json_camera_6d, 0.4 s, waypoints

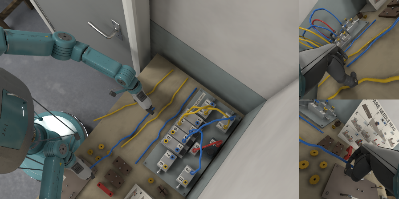R -262 302 1298, 2 26 97, 66 72 -20, 0, tips 18 39 106, 19 55 108, 7 45 63. L -28 33 1403, 1 26 97, -74 -64 18, 35, tips 15 -13 111, 15 -81 112, 6 -43 75. Base. Camera 1406, -1 -26 -97
{"right": {"position": [-0.262, 0.302, 1.298], "rotation": [0.750, -0.643, 0.158, 0.662, 0.722, -0.202], "gripper": 0.000, "thumb": [0.018, 0.039, 0.106], "index": [0.019, 0.055, 0.108], "middle": [0.007, 0.045, 0.063]}, "left": {"position": [-0.028, 0.033, 1.403], "rotation": [-0.669, 0.719, -0.187, -0.743, -0.644, 0.182], "gripper": 0.035, "thumb": [0.015, -0.013, 0.111], "index": [0.015, -0.081, 0.112], "middle": [0.006, -0.043, 0.075]}, "base": [0.000, 0.000, 0.000]}

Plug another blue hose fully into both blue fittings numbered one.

{"right": {"position": [-0.276, 0.319, 1.294], "rotation": [0.751, -0.640, 0.164, 0.660, 0.724, -0.198], "gripper": 0.000, "thumb": [0.023, 0.067, 0.082], "index": [0.026, 0.028, 0.084], "middle": [0.007, 0.045, 0.063]}, "left": {"position": [-0.027, 0.034, 1.408], "rotation": [-0.669, 0.719, -0.186, -0.743, -0.644, 0.182], "gripper": 0.034, "thumb": [0.015, -0.013, 0.111], "index": [0.015, -0.081, 0.112], "middle": [0.006, -0.044, 0.074]}, "base": [0.000, 0.000, 0.000]}
